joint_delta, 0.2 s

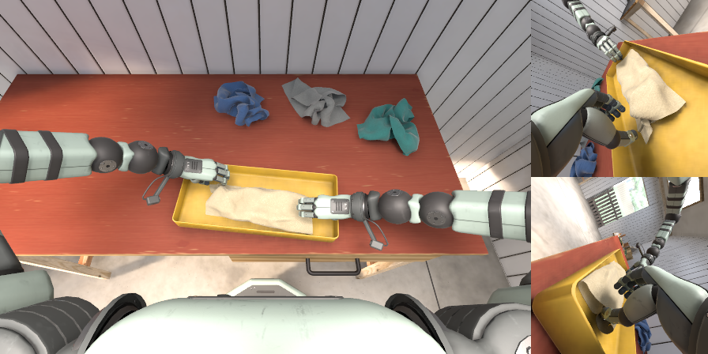R joints 89 66 42 125 -5 -10 -147, 344 -114 897, 30 37 -88, -8 93 37, 36, tips 12 15 104, 17 63 105, 3 64 105, -10 64 102. L joints 105 50 35 111 1 -16 -125, 427 136 903, 18 -20 -96, 1 98 -20, 36, tips 13 -15 104, 18 -63 106, 3 -64 105, -11 -64 102. Torso joints 801. Base. Head 0 62. Camera 118 0 1515, 47 0 -88, 0 -100 0

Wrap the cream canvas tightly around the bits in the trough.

R489493498493489501494501t500500500i500499500m500500500r500500500 L480515499491473474485501t500499500i500501500m500500500r500500500 B500500500 E501499
